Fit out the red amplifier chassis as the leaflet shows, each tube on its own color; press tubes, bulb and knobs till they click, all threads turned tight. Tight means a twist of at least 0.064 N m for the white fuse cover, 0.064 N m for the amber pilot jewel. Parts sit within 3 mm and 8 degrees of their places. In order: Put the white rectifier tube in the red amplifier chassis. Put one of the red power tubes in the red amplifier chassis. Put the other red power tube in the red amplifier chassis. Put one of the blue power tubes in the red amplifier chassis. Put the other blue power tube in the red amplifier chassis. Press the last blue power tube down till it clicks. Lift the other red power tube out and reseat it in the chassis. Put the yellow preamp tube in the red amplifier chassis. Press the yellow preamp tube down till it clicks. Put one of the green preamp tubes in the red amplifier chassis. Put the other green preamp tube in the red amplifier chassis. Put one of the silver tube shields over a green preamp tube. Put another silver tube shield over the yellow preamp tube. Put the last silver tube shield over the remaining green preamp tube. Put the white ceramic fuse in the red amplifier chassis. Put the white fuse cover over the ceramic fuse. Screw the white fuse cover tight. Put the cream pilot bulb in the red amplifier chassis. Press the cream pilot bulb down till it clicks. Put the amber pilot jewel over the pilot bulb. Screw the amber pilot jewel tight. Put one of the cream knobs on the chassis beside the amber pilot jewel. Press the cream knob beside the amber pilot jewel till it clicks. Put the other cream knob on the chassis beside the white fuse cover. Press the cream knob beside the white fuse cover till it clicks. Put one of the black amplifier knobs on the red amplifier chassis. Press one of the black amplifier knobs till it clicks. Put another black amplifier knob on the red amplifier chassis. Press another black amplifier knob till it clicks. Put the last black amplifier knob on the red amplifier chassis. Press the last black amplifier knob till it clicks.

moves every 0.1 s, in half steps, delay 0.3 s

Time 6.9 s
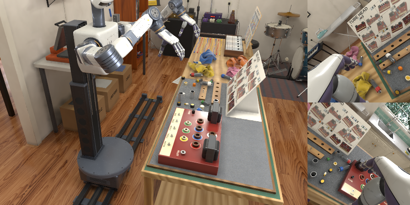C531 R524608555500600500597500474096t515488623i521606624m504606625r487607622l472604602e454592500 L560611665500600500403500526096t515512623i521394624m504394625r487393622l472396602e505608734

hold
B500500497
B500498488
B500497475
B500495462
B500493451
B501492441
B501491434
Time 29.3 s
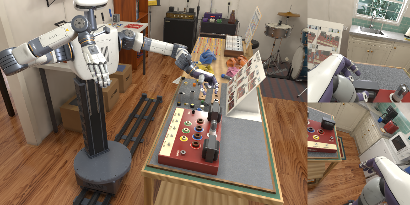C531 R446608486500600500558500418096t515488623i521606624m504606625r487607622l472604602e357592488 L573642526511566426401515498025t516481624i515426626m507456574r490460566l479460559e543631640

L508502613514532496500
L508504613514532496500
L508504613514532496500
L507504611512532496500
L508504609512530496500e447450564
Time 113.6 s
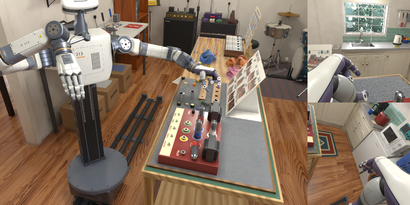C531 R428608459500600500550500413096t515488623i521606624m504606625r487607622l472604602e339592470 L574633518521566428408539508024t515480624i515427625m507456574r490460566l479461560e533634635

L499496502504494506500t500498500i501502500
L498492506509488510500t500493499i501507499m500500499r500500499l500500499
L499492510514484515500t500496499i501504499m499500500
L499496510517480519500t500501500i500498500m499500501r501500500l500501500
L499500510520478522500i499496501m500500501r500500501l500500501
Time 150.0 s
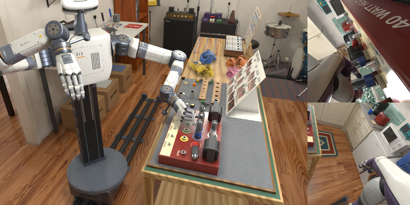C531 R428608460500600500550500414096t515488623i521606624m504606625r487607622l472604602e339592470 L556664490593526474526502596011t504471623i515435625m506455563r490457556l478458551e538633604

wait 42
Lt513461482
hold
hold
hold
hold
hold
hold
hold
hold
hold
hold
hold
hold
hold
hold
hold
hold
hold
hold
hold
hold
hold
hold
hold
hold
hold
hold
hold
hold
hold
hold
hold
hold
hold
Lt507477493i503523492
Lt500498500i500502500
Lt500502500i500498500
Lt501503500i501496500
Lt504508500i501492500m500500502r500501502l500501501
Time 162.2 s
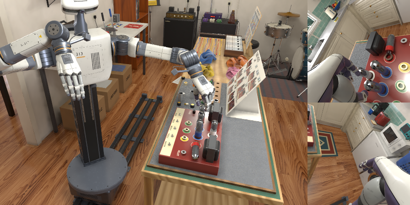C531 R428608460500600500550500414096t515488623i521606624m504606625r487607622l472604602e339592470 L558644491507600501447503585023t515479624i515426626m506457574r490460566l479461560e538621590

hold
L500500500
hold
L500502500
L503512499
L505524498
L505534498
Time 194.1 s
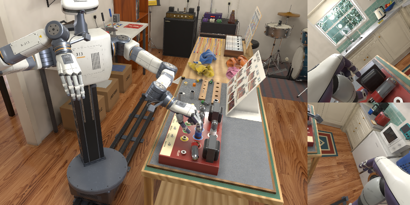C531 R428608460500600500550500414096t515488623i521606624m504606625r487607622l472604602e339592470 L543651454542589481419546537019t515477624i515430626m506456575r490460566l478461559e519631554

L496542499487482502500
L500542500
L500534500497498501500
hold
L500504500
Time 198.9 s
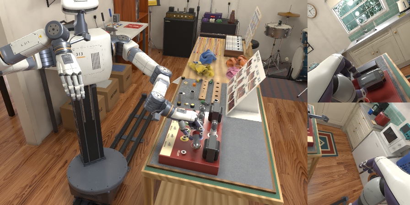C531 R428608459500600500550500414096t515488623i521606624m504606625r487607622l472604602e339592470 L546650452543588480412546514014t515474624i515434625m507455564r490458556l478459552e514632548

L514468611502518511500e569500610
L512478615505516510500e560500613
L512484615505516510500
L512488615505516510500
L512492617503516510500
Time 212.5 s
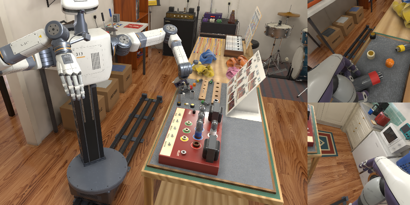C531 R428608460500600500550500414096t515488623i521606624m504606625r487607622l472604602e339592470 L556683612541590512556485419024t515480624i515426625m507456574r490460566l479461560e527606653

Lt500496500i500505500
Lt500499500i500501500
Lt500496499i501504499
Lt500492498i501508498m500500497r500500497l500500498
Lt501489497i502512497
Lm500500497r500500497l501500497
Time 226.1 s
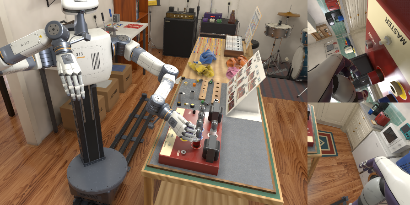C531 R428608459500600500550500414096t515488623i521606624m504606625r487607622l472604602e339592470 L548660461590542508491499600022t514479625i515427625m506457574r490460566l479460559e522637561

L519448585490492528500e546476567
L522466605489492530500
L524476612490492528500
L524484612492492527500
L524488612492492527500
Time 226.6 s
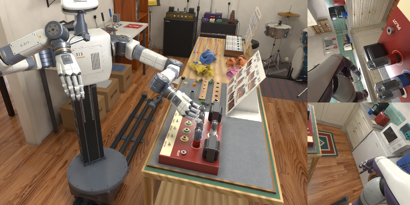C531 R428608459500600500550500414096t515488623i521606624m504606625r487607622l472604602e339592470 L550643472583555509488502599022t514479625i515427625m506457574r490460566l479460559e529630568

L523492614493494525500
L525494615493494525500
L526496618493492525500
L523498614491492524500
L523500614494494523500
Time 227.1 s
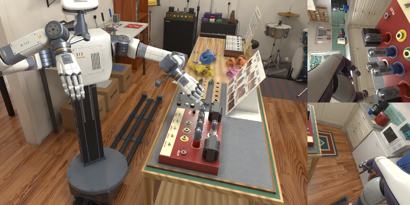C531 R428608459500600500550500414096t515488623i521606624m504606625r487607622l472604602e339592470 L556640500569572508482506598022t514479625i515427625m506457574r490460566l479460559e538629594

L523500614494494523500
L524502612494494523500
L523504614491494524500
L525504615491494524500
L523504614492494523500e434416614
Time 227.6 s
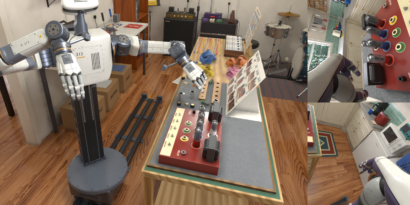C531 R428608460500600500550500414096t515488623i521606624m504606625r487607622l472604602e339592470 L561640529552585506475508596022t514479625i515427625m506457574r490460566l479460559e538621626

L523508614494494523500e428428600
L524510612492494523500e425438586
L526512613492494523500
L525514615492494523500
L524514612494494523500
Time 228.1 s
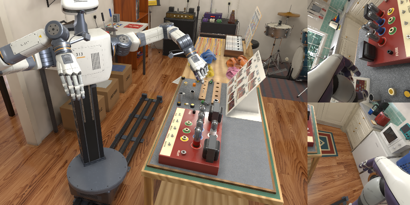C531 R428608460500600500550500414096t515488623i521606624m504606625r487607622l472604602e339592470 L566642558534594502468509594022t514479625i515427625m506457574r490460566l479460559e524602657

L524518612493494525500
L522522610491494524500
L524524612492494523500
L524526612494494523500
L522530610494494523500
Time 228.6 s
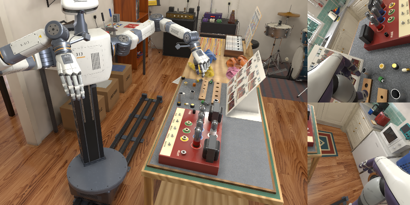C531 R428608460500600500550500414096t515488623i521606624m504606625r487607622l472604602e339592470 L571646586514599497462508592022t514479625i515427625m506457574r490460566l479460559e507593672

L522534610493494525500
L523538608492494523500
L524544606492494523500
L523550602494494523500
L522558599493496525500
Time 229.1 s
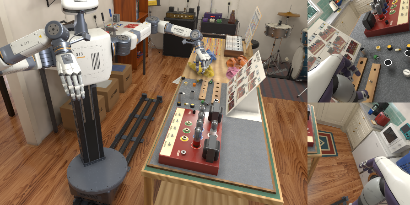C531 R428608460500600500550500414096t515488623i521606624m504606625r487607622l472604602e339592470 L577653614495599490455506589022t514479625i515427625m506457574r490460566l479460559e499599679

L519564590493496525500
L516572574495494521500
Re500500500 L513572558495494520500e537544473
L510562538497496514500e530546475
L505548521499498510500e522538480
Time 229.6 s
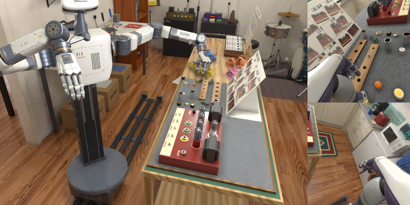C531 R428608460500600500550500414096t515488623i521606624m504606625r487607622l472604602e339592470 L581667638475595482450503587022t514479625i515427625m506457574r490460566l479460559e504607677

L501528509e512518489
Le503506497
hold
hold
L500512500t501497500i500503500
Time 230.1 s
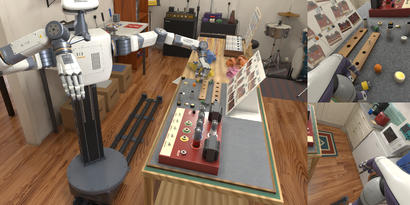C531 R428608460500600500550500413096t515488623i521606624m504606625r487607622l472604602e339592470 L583679645466592479448500585022t514479625i515427625m506457574r490460566l479460559e511616671

L500524500500502500500t501494499i501505499e504518495
L501530498t501485497i501514497m500500498r500499498l500500498e502524494
L501526498t500501500i500501500m500500501r500500501l500501500e499520496
Li499496501m500500501r500500501e501512498
Lm500500501
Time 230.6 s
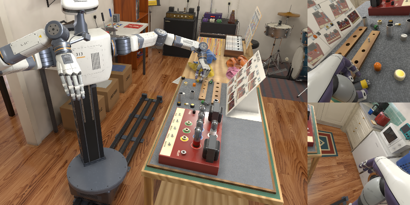C531 R428608460500600500550500414096t515488623i521606624m504606625r487607622l472604602e339592470 L582682645466592480449500586015t515474624i516431625m506457574r490460566l479460559e511617671

Ll500500501
R500500500 L498500499
hold
hold
Lt500494500i500504500
hold
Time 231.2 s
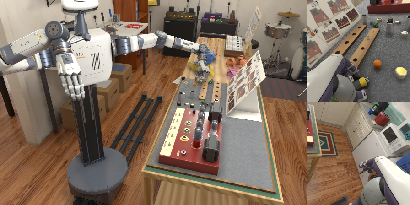C531 R428608460500600500550500414096t515488623i521606624m504606625r487607622l472604602e339592470 L582684645466592480449500586018t515477624i515430625m506457575r490460566l479461560e511620671

Lt500494500i500505500
Lt500495500i500505500
Lt500496500i500505500
Lt500498500i500503500
Lt500496499i500504499m500500499r500500499l500500499
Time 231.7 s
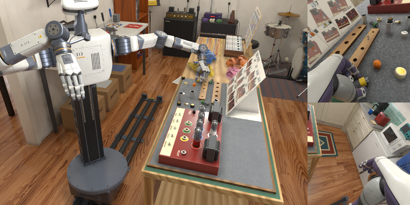C531 R428608460500600500550500414096t515488623i521606624m504606625r487607622l472604602e339592470 L582684645466592480449500586010t515470625i515435625m506457574r490460566l479461560e511620671

Lt500491497i501508497m500500497r500500497l501499498
Lt501488496i502511496l501500497
Lm500500497r500500497l501499497
Li502511497m500500497r500500497
Lm500500497r500500497l500500498
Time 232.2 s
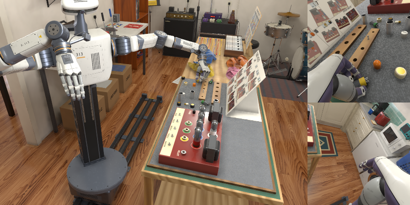C531 R428608460500600500550500414096t515488623i521606624m504606625r487607622l472604602e339592470 L582684645466592480449500586007t515468624i515437625m506457572r490460564l479461558e511620671

Lm500500497r500500497l500500498
hold
Lm500500497r500499497l500499498
L500496500
L501476498501500498500m500500497l500499498
L497456490501502496500r499499498
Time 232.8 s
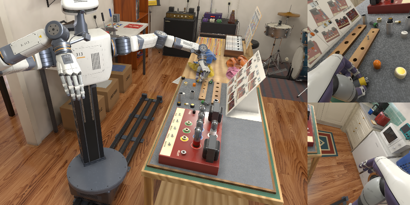C531 R428608460500600500550500414096t515488623i521606624m504606625r487607622l472604602e339592470 L582685645466592480449500586006t515468624i516437625m507456568r490460560l479460554e511620671

L489442464503506486500
L479438435505508474500m500499499r500499499l500499499
L472444412507510469500
L470456400506510470500m500499499r500498499
L468468393506508472500
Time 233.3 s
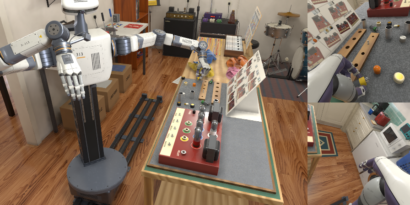C531 R428608460500600500550500414096t515488623i521606624m504606625r487607622l472604602e339592470 L581676641472594482451502587006t515468624i516437625m507456564r490458556l478459552e504616676

L469474391505508474500
L469478391505508474500
L467480391505508474500
L467484391505508474500
L469486391503510473500
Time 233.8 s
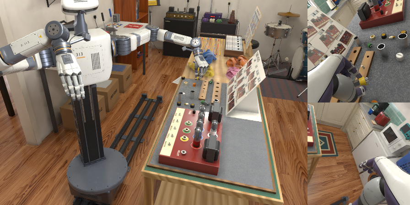C531 R428608460500600500550500414096t515488623i521606624m504606625r487607622l472604602e339592470 L575667618493599489458507591007t515468624i516437625m507455563r490457556l478458551e498613681

L469488389504508476500
L469490391504508476500
L467492391504508476500
L467492391504508476500e552500461
L469492391504508476500e560516451
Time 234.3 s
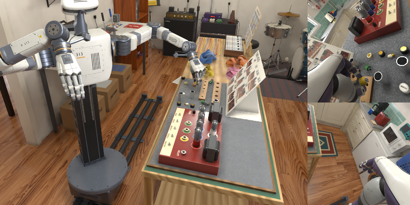C531 R428608460500600500550500413096t515488623i521606624m504606625r487607622l472604602e339592470 L568663591515599493467511594007t515468624i516437625m507455563r490457556l478458551e502606678

L469494389504508476500e566522441
L471496390505508474500e570522427
L469496389505506474500t502489497e573528420
L469494391505506474500
L469496391504508476500
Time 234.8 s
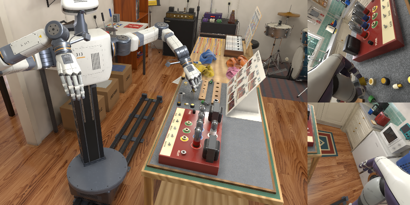C531 R428608460500600500550500413096t515488623i521606624m504606625r487607622l472604602e339592470 L560661563535594496477513596007t515468624i516437625m507455563r490457556l478458551e516606667

L469500391507508475500
L469500391507508475500
L469502389505508474500
L469502389505508474500
L467504391505508474500
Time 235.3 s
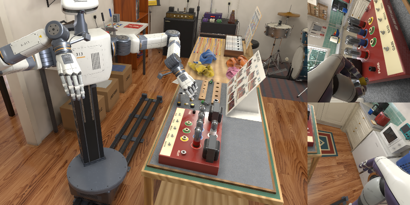C531 R428608460500600500550500414096t515488623i521606624m504606625r487607622l472604602e339592470 L553660535554584497486512598007t516468624i516437625m507455563r490457556l478458551e533613643

L468504393505508474500e511520372
L469506391506508472500
L469504391506510472500
L469508391506510472500
L470510394506510470500
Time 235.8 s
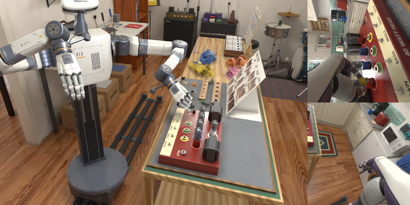C531 R428608460500600500550500413096t515488623i521606624m504606625r487607622l472604602e339592470 L546660508571571497495510599007t516468624i516437625m507455563r490457556l478458551e540619611

L471514403506510470500e472510394
L474514417506508472500e470508411
L483512441504508476500
L489512464504506482500
L496508486
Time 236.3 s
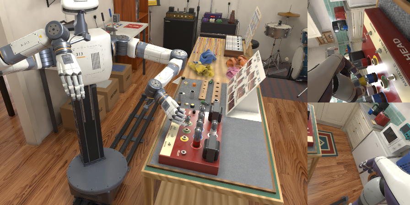C531 R428608459500600500550500413096t515488623i521606624m504606625r487607622l472604602e339592470 L538662479587549494505503600007t516468624i516437625m507455563r490457556l478458551e534624577

hold
L500500500500502500500
hold
hold
L500502500501500498500
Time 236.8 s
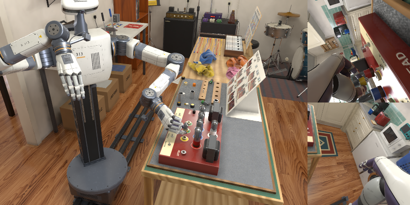C531 R428608460500600500550500414096t515488623i521606624m504606625r487607622l472604602e339592470 L537663472591541492508500600007t516468624i516437625m507455563r490457556l478458551e532625572

L500504500504500495500
L499506502504500495500
L500506500503500497500
L500506500
L500508500
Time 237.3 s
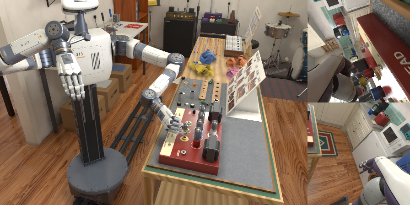C531 R428608460500600500550500414096t515488623i521606624m504606625r487607622l472604602e339592470 L537664472592539492509499600007t516468624i516437625m507455563r490457556l478458551e532626572

L502510501
L502510501
L500510500
L500510500
L500510500
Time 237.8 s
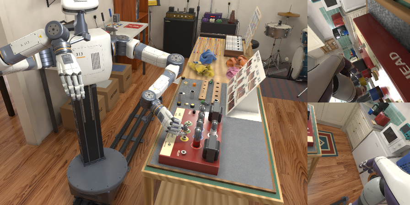C531 R428608460500600500550500414096t515488623i521606624m504606625r487607622l472604602e339592470 L537665472592538493509498600007t516468624i516437625m507455563r490457556l478458551e531626571

L500510500
L500508500
L500506500
L500504500
L500504500
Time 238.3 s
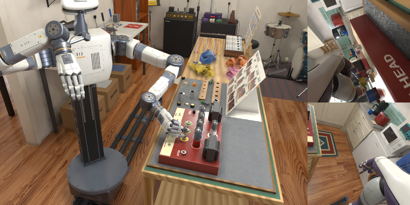C531 R428608460500600500550500414096t515488623i521606624m504606625r487607622l472604602e339592470 L537668472592538493509498600007t516468624i516437625m507455563r490457556l478458551e531628571

L500504500
L499504502
L499506502
L500506500
L500508500
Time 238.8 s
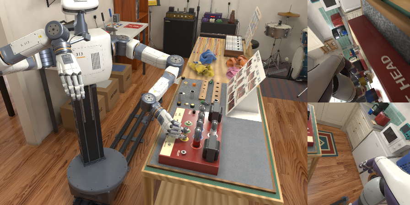C531 R428608460500600500550500414096t515488623i521606624m504606625r487607622l472604602e339592470 L537669472592538493509498600007t516468624i516437625m507455563r490457556l478458551e531628571

L500508500
L500508500
hold
L500500500
hold
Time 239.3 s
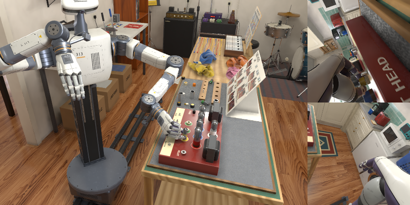C531 R428608460500600500550500414096t515488623i521606624m504606625r487607622l472604602e339592470 L537670472592538493509498600007t515468624i516437625m507455563r490457556l478458551e531629571

hold
hold
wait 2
Li501512496
L500504500t504477492i504523491m500500501r500501501l501501501
L500508500t505464483i507535482
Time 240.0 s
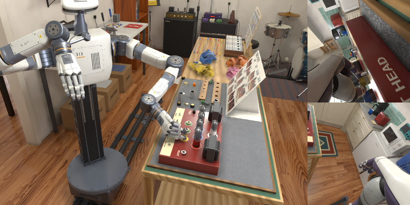C531 R428608460500600500550500414096t515488623i521606624m504606625r487607622l472604602e339592470 L537670472592538493509498600007t515468624i516437625m507455563r490457556l478458551e531629571

L500510500t506461480i508538479
L500514500r500499500
L501516498m500500499l500499499
L501518498
L503520499r499500499
